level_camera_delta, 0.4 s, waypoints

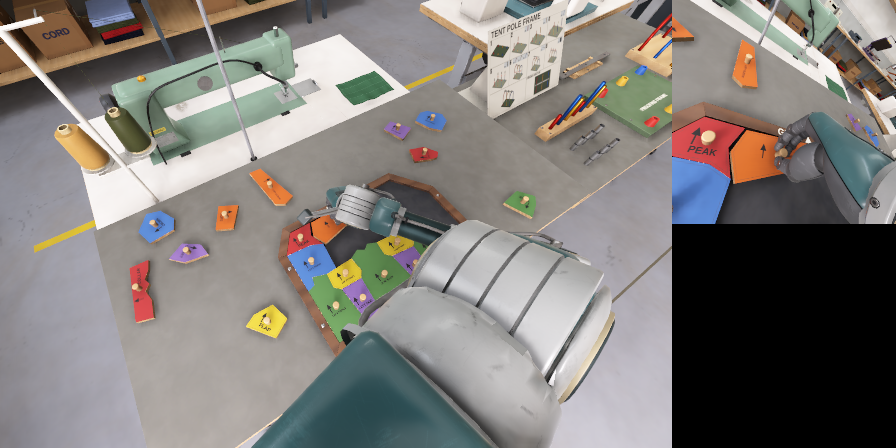R 0 662 409, -1 100 -1, -23 0 97, 4, tips 14 38 124, 24 57 125, 6 56 125, -10 42 56, -22 42 51. Base. Head -44 59. Camera 697, 0 86 51, 100 0 0

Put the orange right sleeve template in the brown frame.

R494504502500500500496t502510496i498493498m500497499r500500500l501499501 B500500500
